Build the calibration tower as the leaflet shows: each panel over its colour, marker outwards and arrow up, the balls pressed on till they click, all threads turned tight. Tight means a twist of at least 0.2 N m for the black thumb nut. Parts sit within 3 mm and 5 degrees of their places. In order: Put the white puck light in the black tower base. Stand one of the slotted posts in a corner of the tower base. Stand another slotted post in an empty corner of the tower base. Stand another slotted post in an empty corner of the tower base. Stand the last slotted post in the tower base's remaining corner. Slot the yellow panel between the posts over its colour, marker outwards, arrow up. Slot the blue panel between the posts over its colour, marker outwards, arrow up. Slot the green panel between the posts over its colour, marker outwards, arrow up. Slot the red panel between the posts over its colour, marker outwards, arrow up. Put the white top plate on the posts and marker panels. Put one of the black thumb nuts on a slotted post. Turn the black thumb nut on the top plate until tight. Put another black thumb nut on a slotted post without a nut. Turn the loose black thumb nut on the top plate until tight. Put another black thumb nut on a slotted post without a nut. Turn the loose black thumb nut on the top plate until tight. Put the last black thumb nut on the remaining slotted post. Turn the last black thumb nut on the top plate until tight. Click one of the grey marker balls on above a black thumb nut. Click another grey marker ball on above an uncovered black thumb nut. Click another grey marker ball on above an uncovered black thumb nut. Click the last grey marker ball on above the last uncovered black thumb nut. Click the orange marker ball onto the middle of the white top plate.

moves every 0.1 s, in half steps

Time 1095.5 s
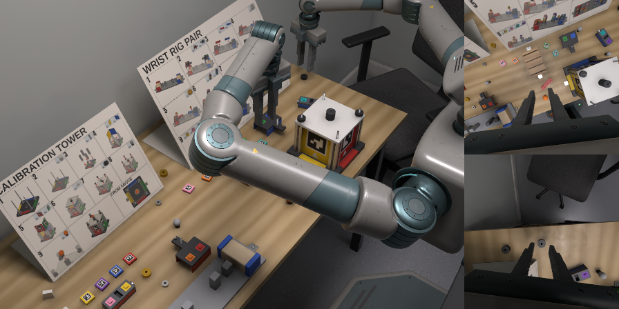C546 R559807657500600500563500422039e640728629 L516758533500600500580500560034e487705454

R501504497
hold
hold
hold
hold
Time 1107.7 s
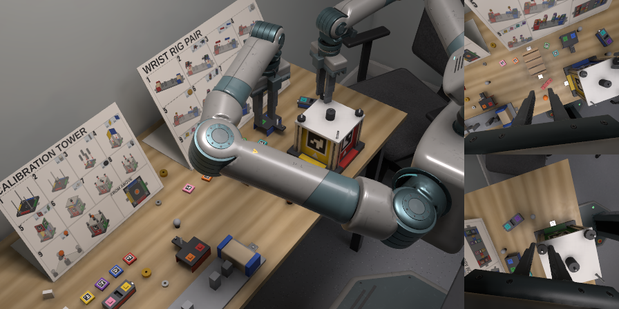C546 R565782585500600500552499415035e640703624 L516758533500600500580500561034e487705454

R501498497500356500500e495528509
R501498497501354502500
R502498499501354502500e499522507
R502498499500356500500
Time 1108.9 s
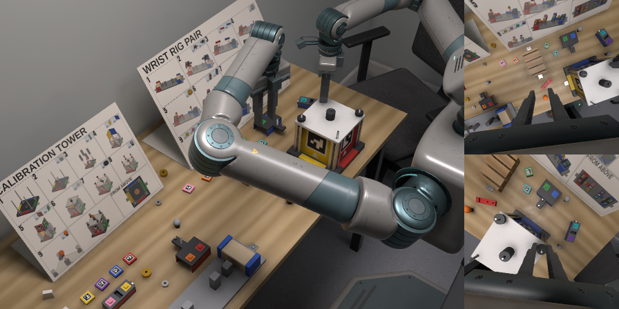C546 R565782585501600500511500599025e638715627 L516758533500600500580500561034e487705454

R503498501500540500500
R503498501501606502500e503484497
R502498499500634500500
R502498499500644500500e500478494
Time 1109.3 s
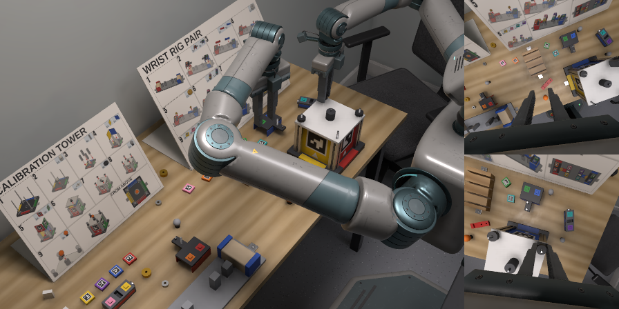C546 R565782585500600500562500579025e639714627 L516758533500600500580500561034e487705454

R502498499500646500500
R502498499500646500500e499474492
R502498499500644500500
R502498499500644500500
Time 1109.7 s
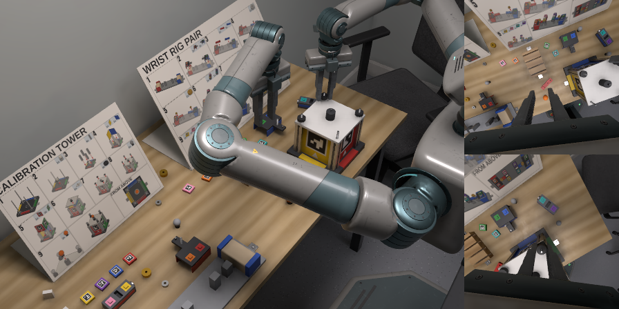C546 R565782585500600500600500506025e640709626 L516758533500600500580500561034e487705455

R502498499500644500500e496476491
R500498500500646500500
R500498500500646500500
R500498500500646500500e496476491
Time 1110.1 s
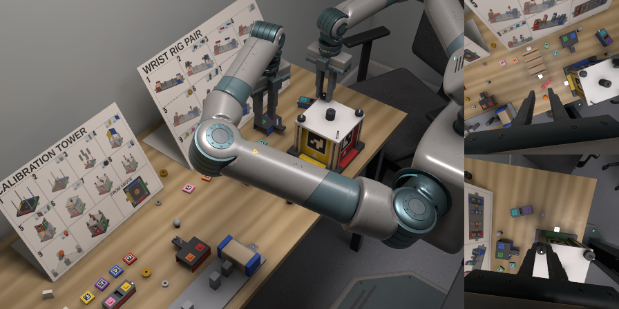C546 R565782585500600500570500429025e640705625 L516758533500600500580500560034e487705455

R500498500500644500500
R500498500500644500500e497468488
R500498500500644500500
R500498500500646500500
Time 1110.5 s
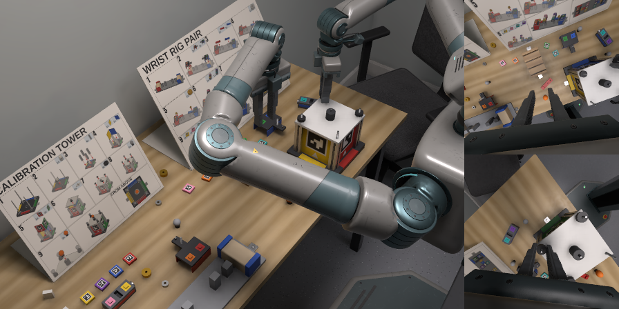C546 R565782585500600500494500400025e640700623 L516758533500600500580500560034e487705455

R500498500500646500500e497470486
R500498500500646500500
R500498500500644500500e495466483
R501498502500644500500
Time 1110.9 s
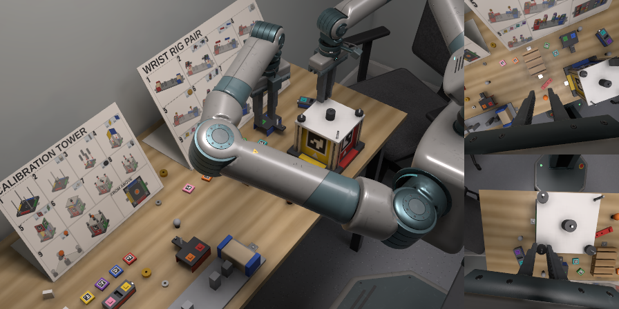C546 R565782584500600500421500438025e640695621 L516758533500600500580500561034e487705455

R501498502500644500500e494464481
R501498502500646500500
R501498502500646500500
R501496502500646500500e493462477
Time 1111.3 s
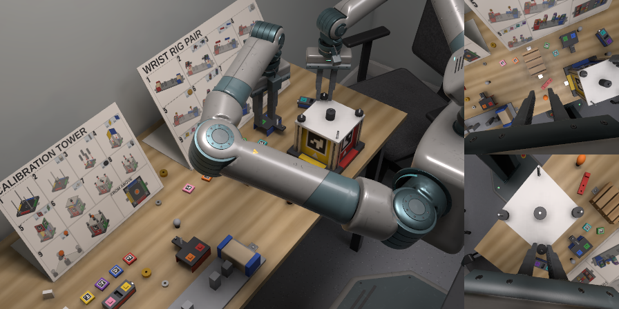C546 R565782584500600500402500518025e640689617 L516758533500600500580500561034e487705454

R501496502500638500500
R501496502502598499500
R501496502502552499500
hold
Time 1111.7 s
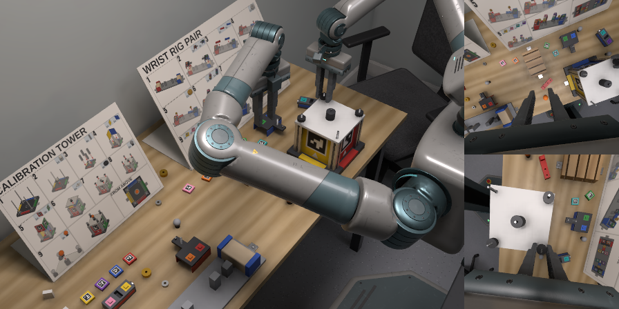C546 R565782584500600500424500565025e639684614 L516758533500600500580500561034e487705455

hold
hold
hold
R501496502500454500510
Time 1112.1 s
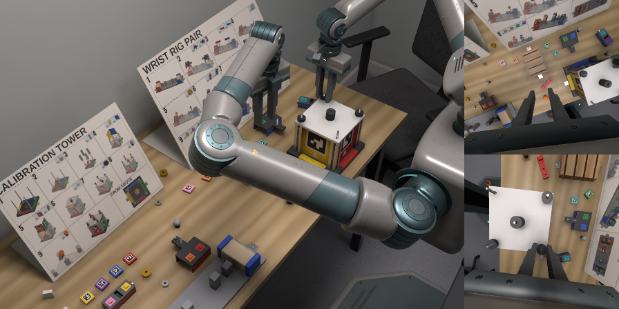C546 R565782584500600500424500565025e639684614 L516758533500600500580500561034e487705455

R501496502500406500509e500526517
R503498501500370500500
R502498499500358500500
R503500497500356500500e497540520
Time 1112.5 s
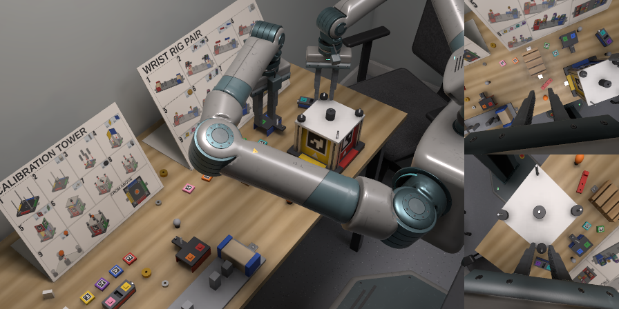C546 R565782585500600500400500510034e640689618 L516758533500600500580500560034e487705455

R501498497500356500500
R501498497501356502500
R501500497500356500500e498536516
R502500499500356500500
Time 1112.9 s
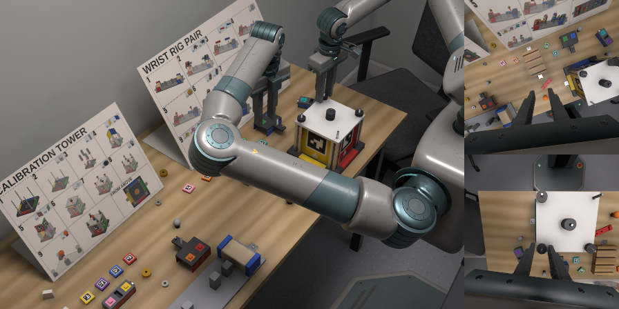C546 R565782585500600500434500425034e640695621 L516758533500600500580500561034e487705454

R502498499500356500500
R501498497500356500500e496532512
R501498497500354500500
R501498497500354500500e493526509
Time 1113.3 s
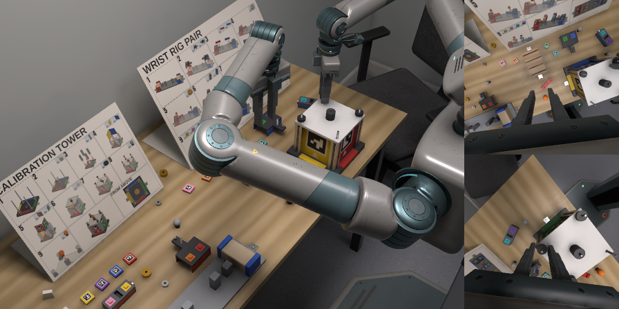C546 R565782585500600499513499401034e640701623 L516758533500600500580500561034e487705454

R501498497501356502500
R501498497501356502500
R502500499501356502500e497526508
R502498499500356500500
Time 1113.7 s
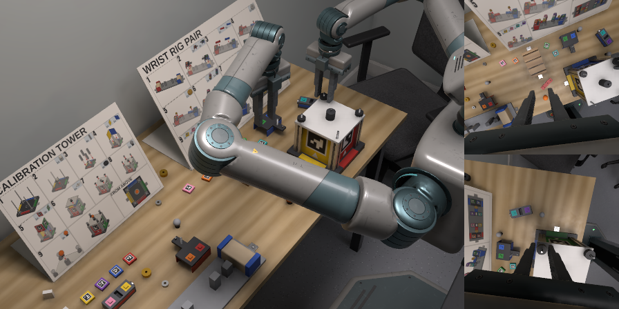C546 R565782585500600499582500443034e640705625 L516758533500600500580500560034e487705454

R502498499502356499500
R501498497500354500500e492530507
R501498497500354500500
R499498498500356500500e494524507
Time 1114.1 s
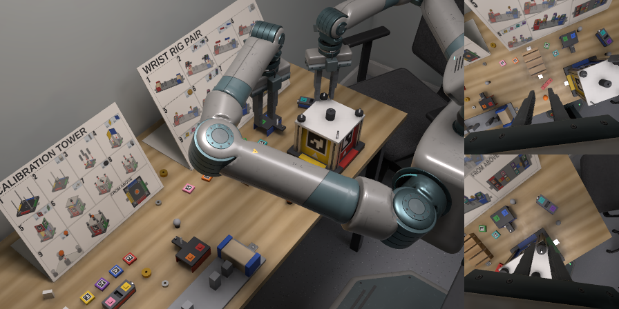C546 R565782585501600500597500525034e639710626 L516758533500600500580500561034e487705454

R502500499501356502500
R501498497501356502500e495522504
R501500497500356500500
R501498497500356500500e493520503
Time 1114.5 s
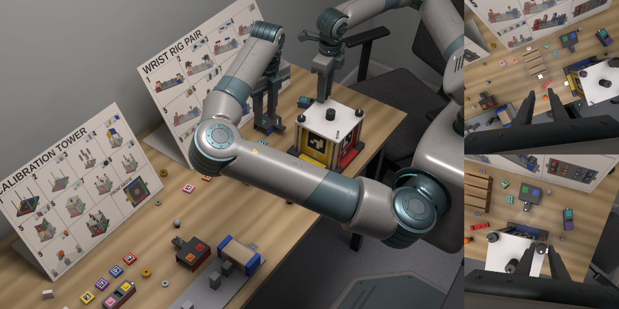C546 R565782585500600500546500589034e639713627 L516758533500600500580500561034e487705454

R499498498500370500479
R502498499500448500500
R503498501500538500500e499496498
R503498501500606500500
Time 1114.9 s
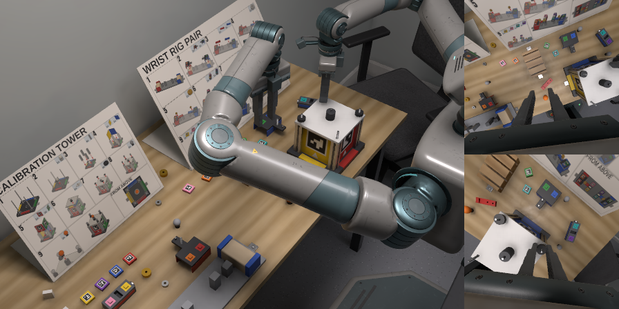C546 R565782585500600500526500597024e639715627 L516758533500600500580500561034e487705454

R503498501500636500500e502478495
R502498499500644500500
R502498499500646500500
R502498499500646500500e500478494
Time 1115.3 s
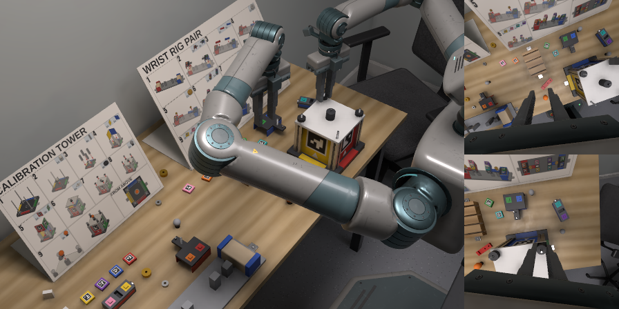C546 R565782585500600500583500556024e639712626 L516758533500600500580500561034e487705454

R502498499500646500500
R502498499500646500500e499474492
R502498499500646500500
R500498500500646500500e496474491
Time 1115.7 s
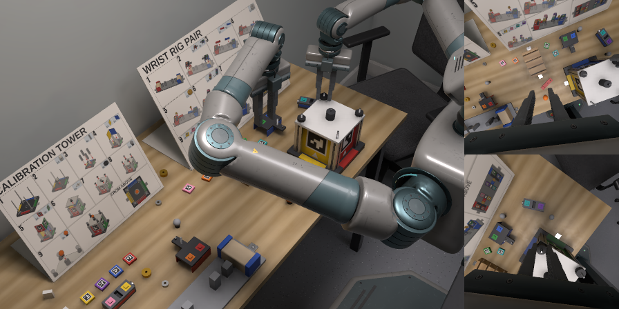C546 R565782585500600500593500464024e640708625 L516758533500600500580500560034e487705455

R500498500500646500500
R500498500500644500500e496472489
R500498500500644500500
R500498500500644500500
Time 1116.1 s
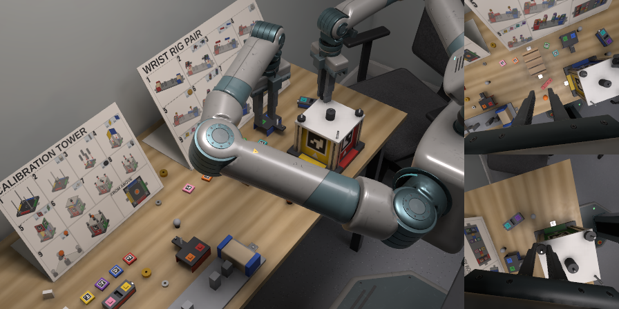C546 R565782585500600500535500406024e640703624 L516758533500600500580500560034e487705455

R500498500500646500500e495472487
R500498500499646498500
R500498500500646500500e497468486
R500498500500644500500
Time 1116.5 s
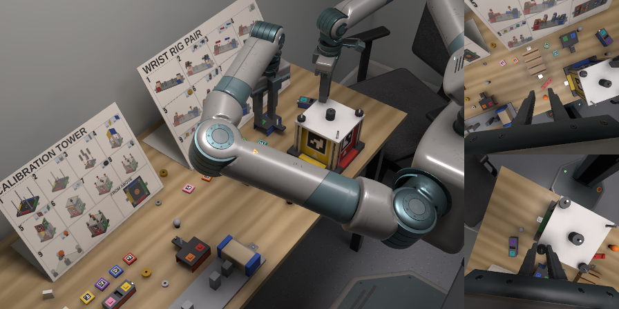C546 R565782584500600500453500412024e640698622 L516758533500600500580500561034e487705455

R500498500500644500500e496466484
R501498502500644500500
R501498502500646500500
R500498500500646500500e494464481
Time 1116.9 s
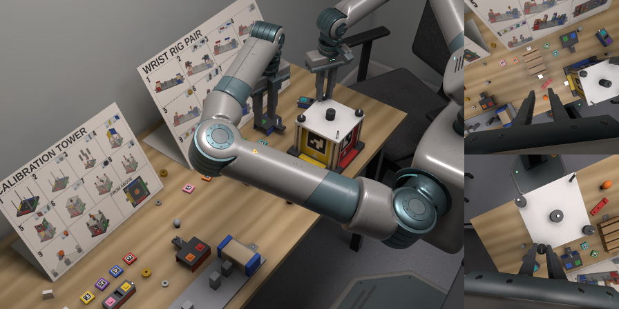C546 R565782585500600500403500476024e640693619 L516758533500600500580500561034e487705455

R500498500502646499500
R500498500502644499500
R501498502502636499500e493462477
R501496502502598499500
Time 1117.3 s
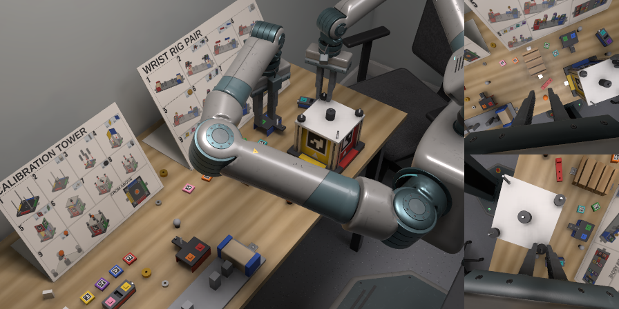C546 R565782585500600500412500547024e639686616 L516758533500600500580500560034e487705455

R501496502502554499500
hold
hold
hold
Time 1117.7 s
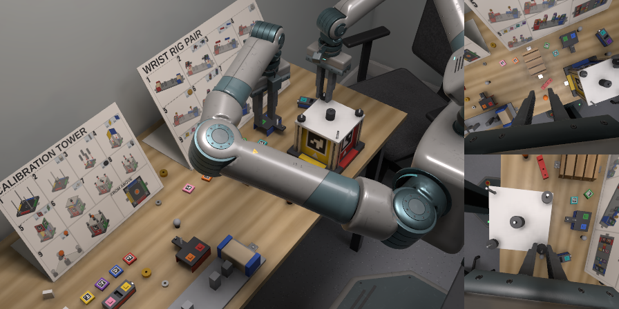C546 R565782585500600500425500567024e639684614 L516758533500600500580500561034e487705455

hold
R500496500502452499511
R500496500500404500500e498528516
R500498500500370500500
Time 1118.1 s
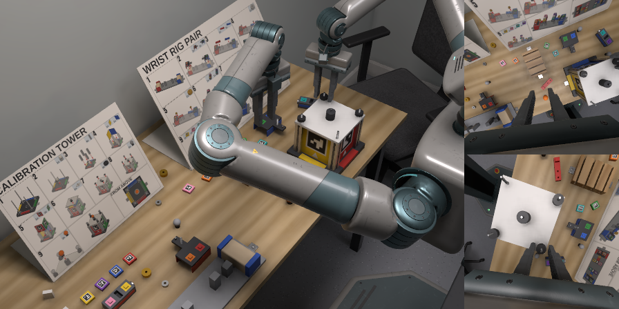C546 R565782585500600500413500549035e639686616 L516758533500600500580500560034e487705455

R502498499500358500500
R504500499500356500500e497542520
R502498499500356500500
R501498497500356500500
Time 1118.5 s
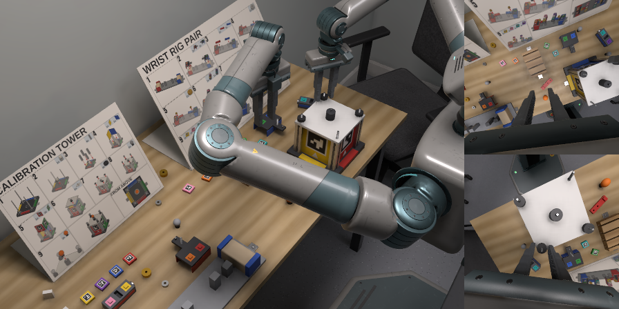C546 R565782585500600500409500459035e640692619 L516758533500600500580500560034e487705455

R501498497500356500500e495536515
R501500497500356500500
R502498499500356500500e496530512
R501498497500356500500
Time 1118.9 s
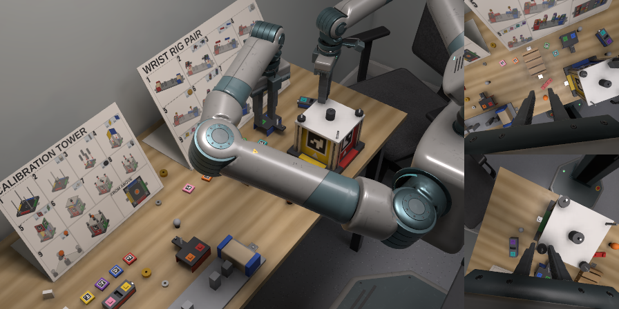C546 R565782585500600499470500404035e640698622 L516758533500600500580500561034e487705454

R501498497501354502500
R501500497501354502500e496530510
R502500499500354500500
R502498499502356499500
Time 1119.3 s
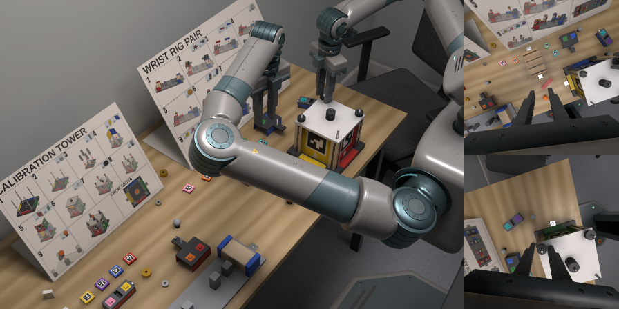C546 R565782585500600499543500410035e640703624 L516758533500600500580500560034e487705454

R502498499500356500500e495528509
R501498497500356500500
R501498497500356500500e497524508
R501500497500356500500
